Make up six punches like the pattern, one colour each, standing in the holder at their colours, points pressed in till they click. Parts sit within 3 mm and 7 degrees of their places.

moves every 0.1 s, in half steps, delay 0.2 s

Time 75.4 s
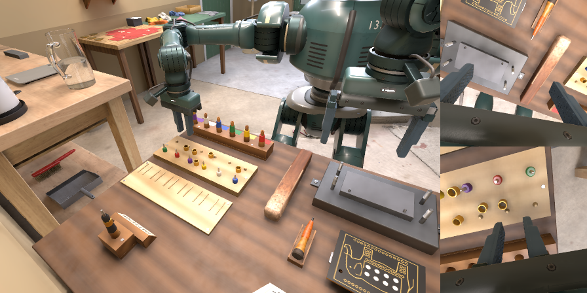C538 R470602394500600501417500555028e460548468 L559568331500600500408500538110e633526338

R499504496498500499500
hold
hold
R500506500
R500514500
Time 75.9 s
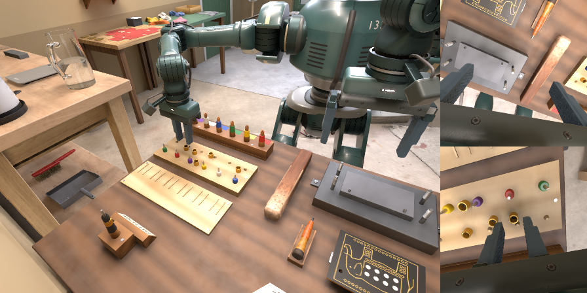C538 R470604389501600500417501555028e459549464 L559568331500600500408500538110e633526338

R499524502
R499530502
R500526500
R500518500499500502500
R500510500
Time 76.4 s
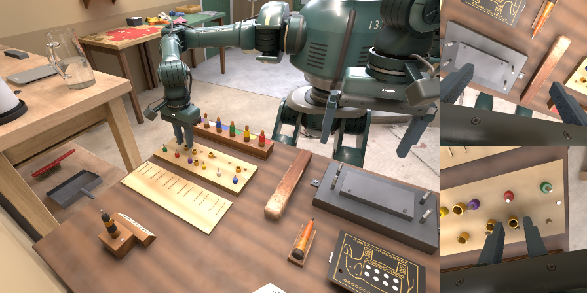C538 R470609390501600500417501555028e459550464 L559568331500600500408500538110e633526338

R500504500
hold
R500500500500500500472
hold
hold
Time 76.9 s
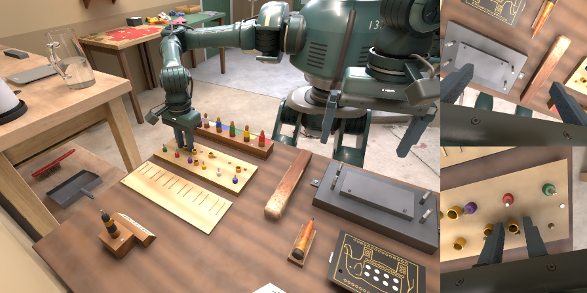C538 R470612390500600500417500555028e459551464 L559568331500600500408500538110e633526338

hold
hold
hold
R500484500
R501466503
R512440516
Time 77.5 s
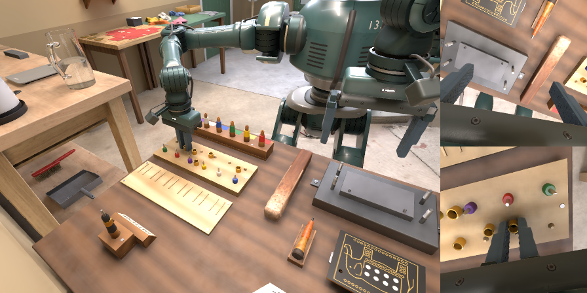C538 R470612390500600500417500555014e459551464 L559568331500600500408500538110e633526338

R523424534
R535422555
R543432570
R549446576
R550460574
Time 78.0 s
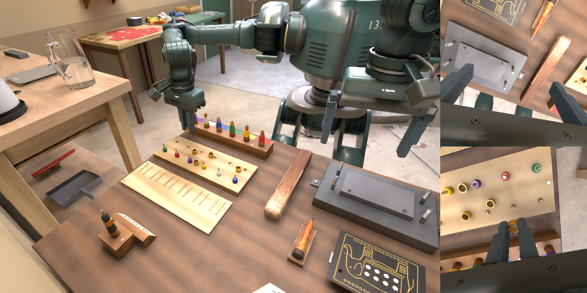C538 R474596396500600499417500555014e460548471 L559568331500600500408500538110e633526338

R538484558
R524506537
R511512518
hold
hold
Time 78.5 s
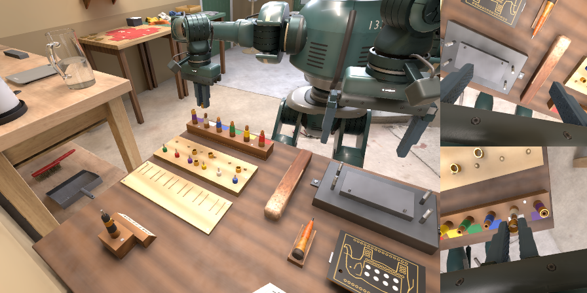C538 R484588413500600499417500555014e464546485 L559568331500600500408500538110e633526338

hold
R500502500
R500506500
R500510500
R500512500
R501512498
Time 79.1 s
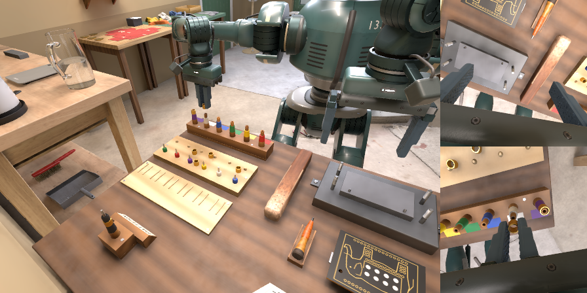C538 R485589414500600500417500555014e465546485 L559568331500600500408500538110e633526338

R501512498
R500510500
R500510500
R500512500
R500512500
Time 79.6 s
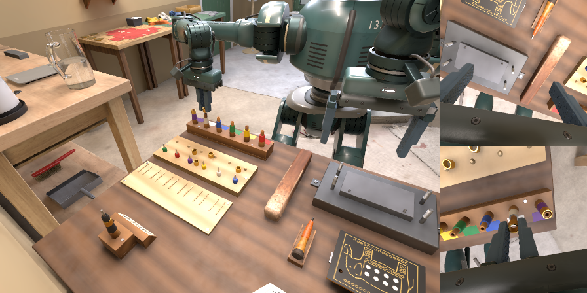C538 R485593413500600500417500555014e465546486 L559568331500600500408500538110e633526338

R500510500
R500510500
R500512500
R500512500
R500508500
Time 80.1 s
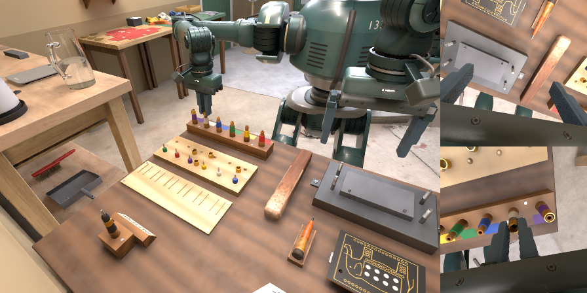C538 R485595413500600500417500555014e465546486 L559568331500600500408500538110e633526338

R500504500
hold
hold
hold
R500500500498500499514
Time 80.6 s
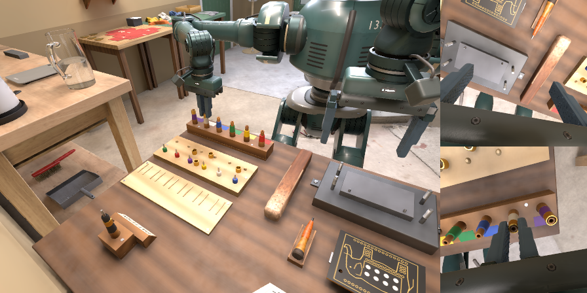C538 R485597413500600500417500555014e465546486 L559568331500600500408500538110e633526338

hold
R500500500500500500500
hold
R497496495
R493490489
R486488471
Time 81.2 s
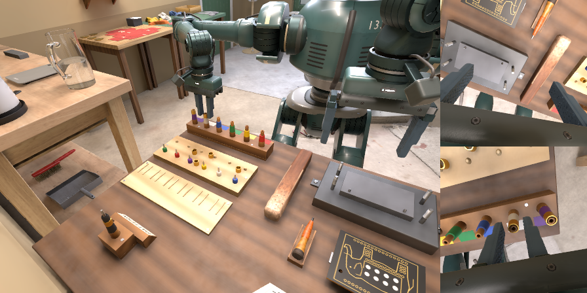C538 R485597413500600499417501555028e465546487 L559568331500600500408500538110e633526338

R478492449
R474504429
R476520417e478504418 Le502500501
R482530417
R483532421
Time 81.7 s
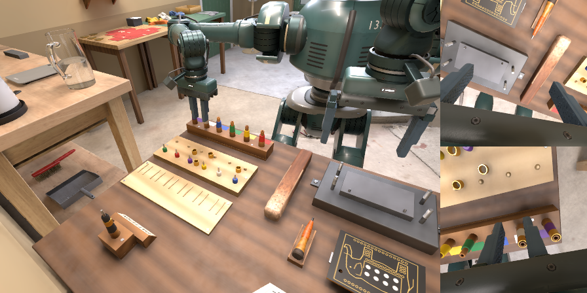C538 R480596403500600499417501555028e462547476 L559568331500600500408500538110e633526338

R488532438500500500500
R492524460
R496512478
hold
hold
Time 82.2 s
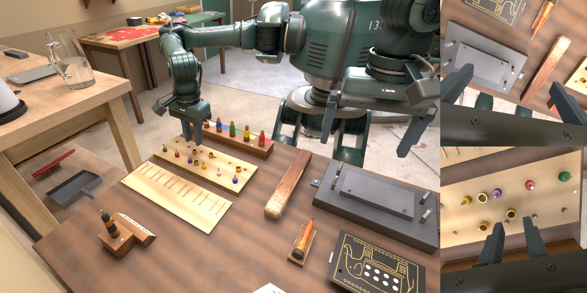C538 R477604385500600500417500555028e459549459 L559568331500600500408500538110e633526338

hold
R497508501
R497516501
R499526502
R500530500
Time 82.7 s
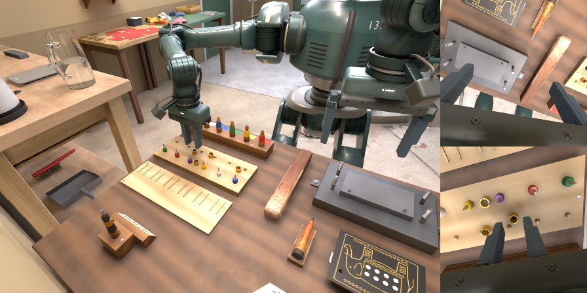C538 R476605384500600500417500555028e459549458 L559568331500600500408500538110e633526338

R500528500
R500520500
hold
hold
R500500500
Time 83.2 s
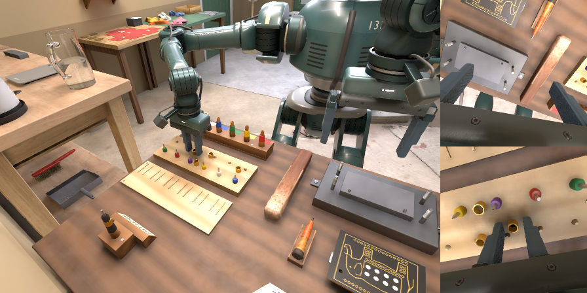C538 R476611385500600500417500555028e459550458 L559568331500600500408500538110e633526338

R500500500500502500472
hold
hold
hold
hold
hold
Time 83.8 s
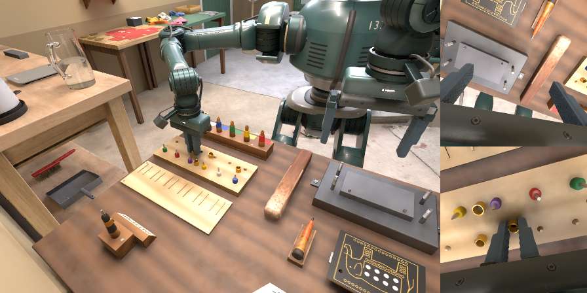C538 R476612385500600500417500556014e459551458 L559568331500600500408500538110e633526338

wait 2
R500490500
R500476500
R505452506
R514436515
R529434534
R541440549
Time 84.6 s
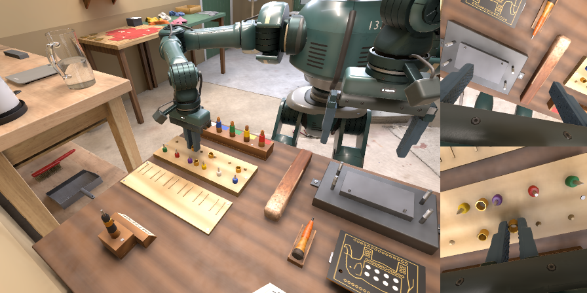C538 R477606385500600500417500556014e459549458 L559568331500600500408500538110e633526338

R549444557
R550448560
R550464560
R548482555
R535498541
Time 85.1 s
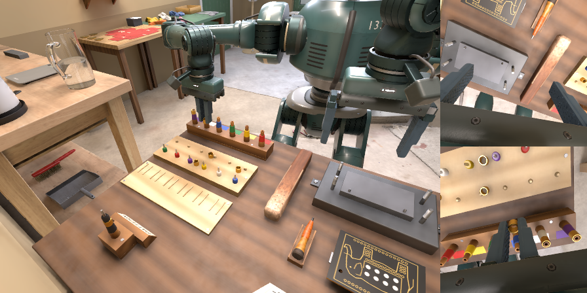C538 R487590397500600499417500556014e460546467 L559568331500600500408500538110e633526338

R522506524
R511508512
hold
hold
hold
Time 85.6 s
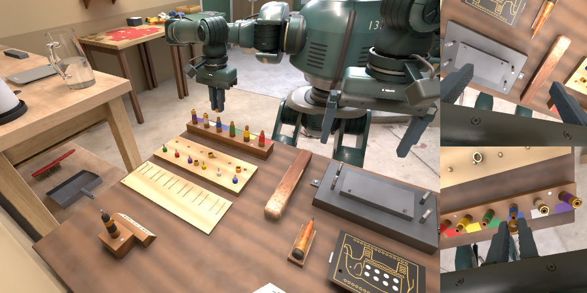C538 R495589407500600500417500556014e461546473 L559568331500600500408500538110e633526338

R498502499
R498506499
R500510500
R500512500
R500512500
R500512500500498500500
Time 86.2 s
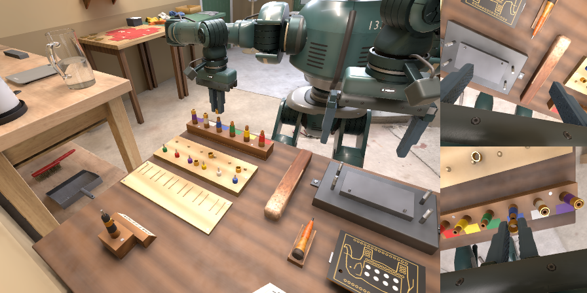C538 R495590407500600500417500556014e461546473 L559568331500600500408500538110e633526338

R500510500
R500510500
R500512500
R500512500
R500512500
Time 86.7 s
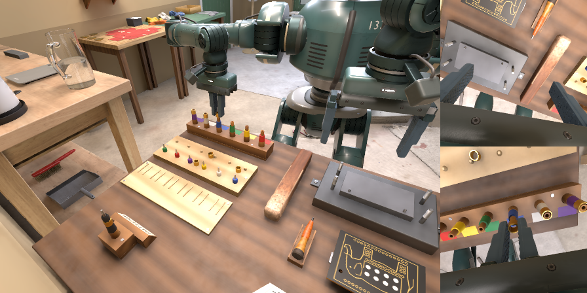C538 R495593407500600500417500555014e461547474 L559568331500600500408500538110e633526338

R500510500
R500510500
R501510498
R501510498
hold
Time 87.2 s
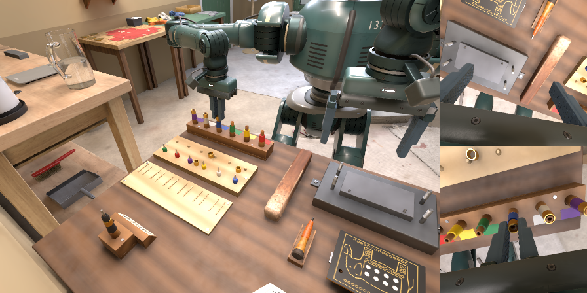C538 R495596407500600500417500555014e461547474 L559568331500600500408500538110e633526338

hold
hold
R499500502500500500514
hold
R500500500
hold
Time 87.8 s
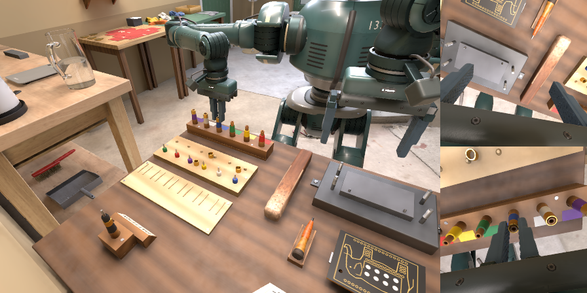C538 R495597407500600500417500555019e461547474 L559568331500600500408500538110e633526338

R497496495
R493492489
R486488472
R479488454
R479500435e491496443 Le500500500
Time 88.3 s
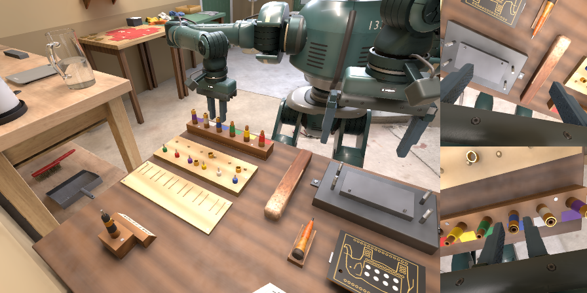C538 R494597406500600500417500555028e461547473 L559568331500600500408500538110e633526338

R484518424
R487528421
R491532428
R493528443
R495522463
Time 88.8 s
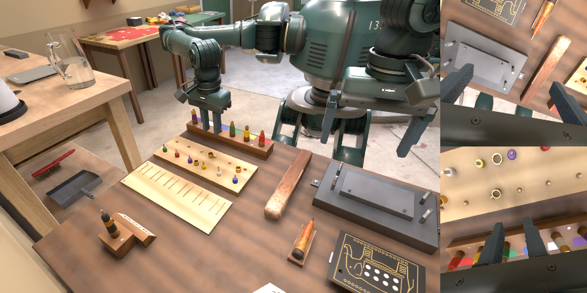C538 R490598389500600500417500555028e459547457 L559568331500600500408500538110e633526338

R498512480
hold
hold
R500500500
hold
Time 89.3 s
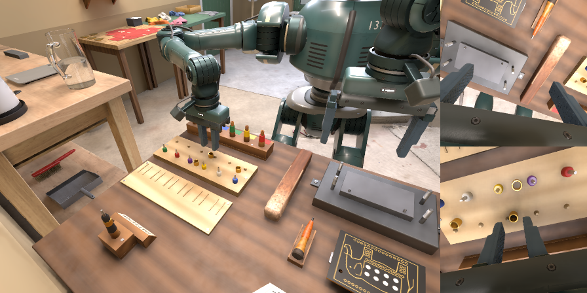C538 R489603380500600500417500555028e459549449 L559568331500600500408500538110e633526338

R500504500
R500510500
R500520500
R500528500
R500530500
R500524500
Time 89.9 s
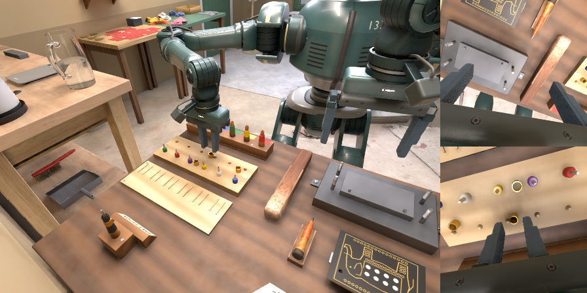C538 R489605380500600500417500555028e459550449 L559568331500600500408500538110e633526338

R500514500
hold
hold
R500500500500502500472
hold
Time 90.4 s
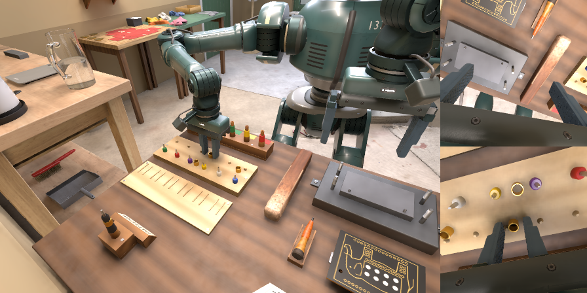C538 R489611380500600500417500555028e459551449 L559568331500600500408500538110e633526338

hold
hold
hold
hold
R500486500
R501468503
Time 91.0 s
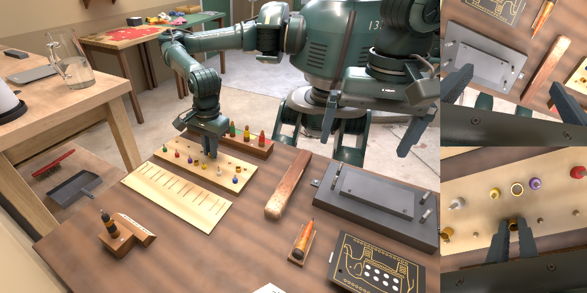C538 R489611380500600500417500556014e459551449 L559568331500600500408500538110e633526338

R511442512
R523424526
R537422543
R549430557
R555444565
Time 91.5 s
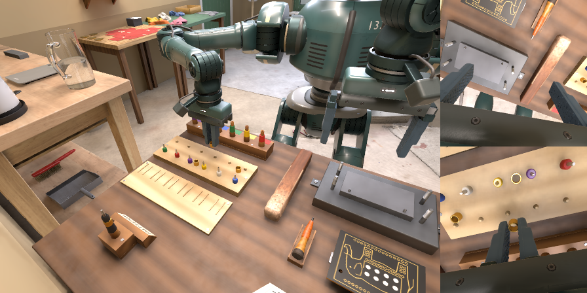C538 R491599382500600499417500556014e459549451 L559568331500600500408500538110e633526338

R554460563e500480525
R541486549
R528506532
R512510514
hold
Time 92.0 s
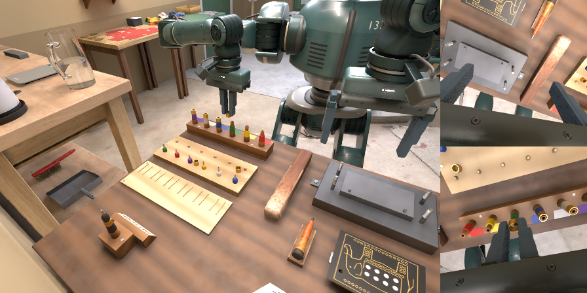C538 R504587397500600499417500556014e459544457 L559568331500600500408500538110e633526338

R500500500501500498500
hold
hold
hold
R500506500
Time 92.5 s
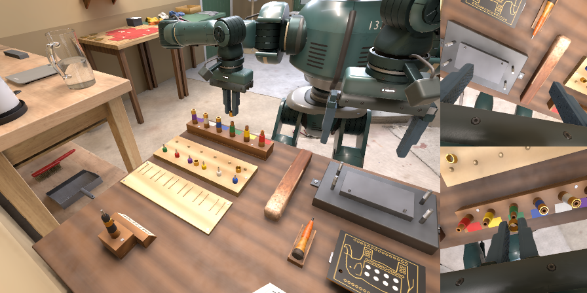C538 R505588399501600500417501556014e459544458 L559568331500600500408500538110e633526338

R500510500
R500512500
R500512500
R500512500
R500512500499498502500
R502510501
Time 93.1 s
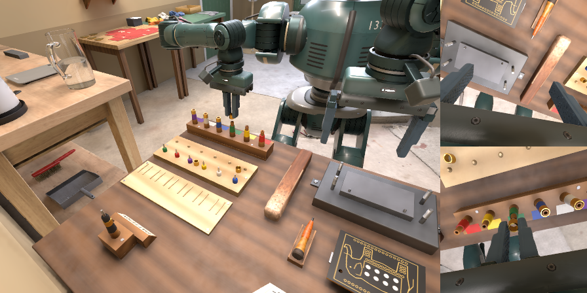C538 R505590399501600500417501556014e459545458 L559568331500600500408500538110e633526338

R502510501
R500512500
R500512500
R500512500
R500512500
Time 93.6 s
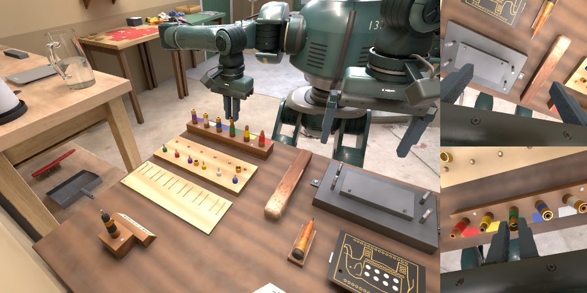C538 R505593400500600500417500555014e459546458 L559568331500600500408500538110e633526338

R500510500
R500510500
hold
hold
hold
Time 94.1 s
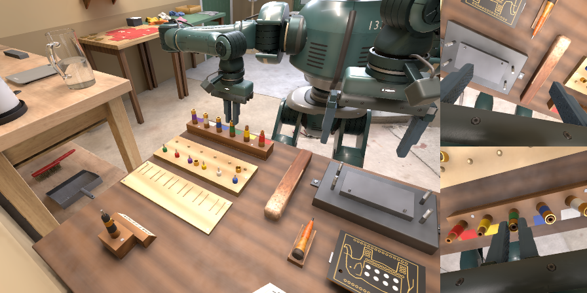C538 R505596400500600500417500555014e459547458 L559568331500600500408500538110e633526338

R500500500500500500514
hold
hold
hold
R495496494
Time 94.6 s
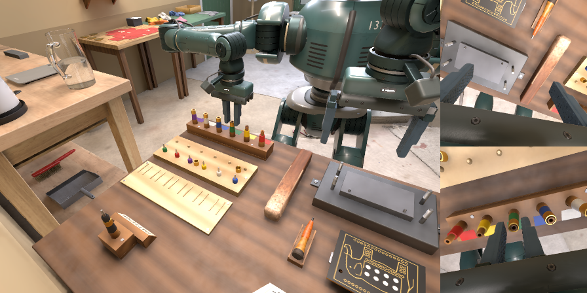C538 R505597400500600500417500555027e459547459 L559568331500600500408500538110e633526338

R490490484
R478486470500510500500
R465490458500528500500
R454498452500546500500
R452508453500556500500
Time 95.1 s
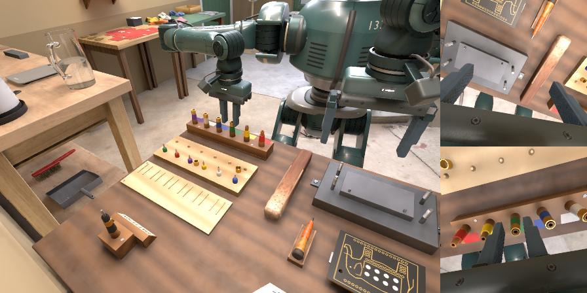C538 R503595396500600500418500557028e459547457 L559568331500600500408500538110e633526338

R451516455500562500500
R454518454500564500500
R454518454500564500500
R453518456500564500500e499498477
R456520459499562502500
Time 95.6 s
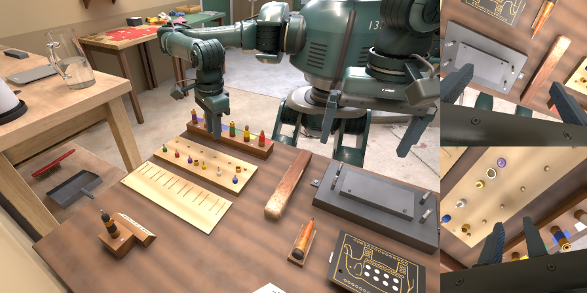C538 R491597384501600500456500590028e459548451 L559568331500600500408500538110e633526338

R460520462499558502500
R470520470500546500500
R481516481498530499500
R490510491497516501500
R495502496
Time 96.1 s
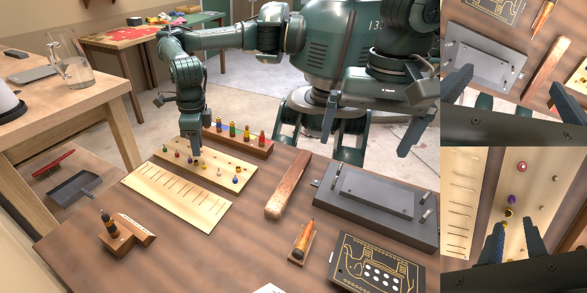C538 R480602373501600501508499600028e459549445 L559568331500600500408500538110e633526338

hold
hold
hold
R500508500e501492498
R499516502e501494498
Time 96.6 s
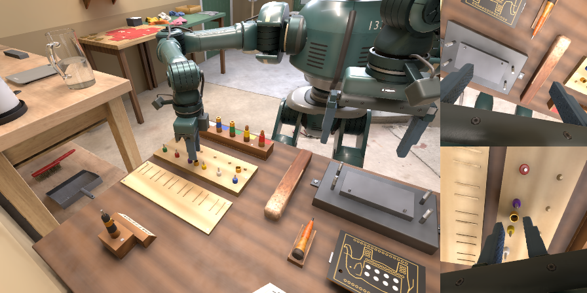C538 R479603372500600500515500599028e459549445 L559568331500600500408500538110e633526338

R501526503e501502496
R501532503503500499500e501512496
R500526500
R500518500
R500510500
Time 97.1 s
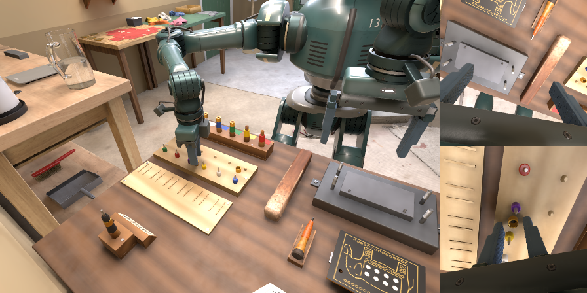C538 R479609372501600501515499599028e459549445 L559568331500600500408500538110e633525338

hold
hold
R500500500500500500472
hold
hold
hold
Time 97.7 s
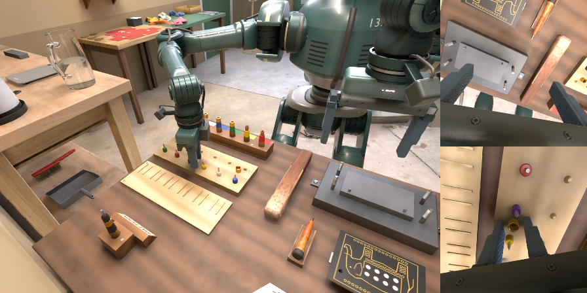C538 R479611372501600501515499599025e460550444 L559568331500600500408500538110e633525338

hold
hold
R500486500
R502472501500498500500
R511452506498490499500
R523440514500476500500
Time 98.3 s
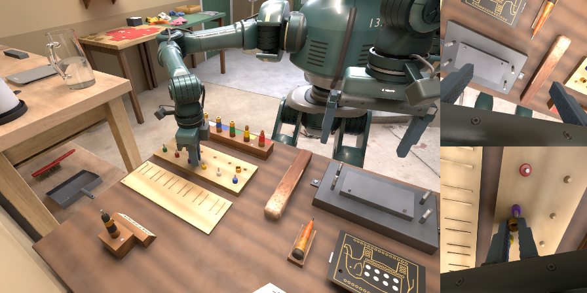C538 R479610372501600501515499599014e460550444 L559568331500600500408500538110e633525338

R541446521500460500500
R554460529500446500500
R559468531500440500500
R557470533502440501500
R559472531503440499500
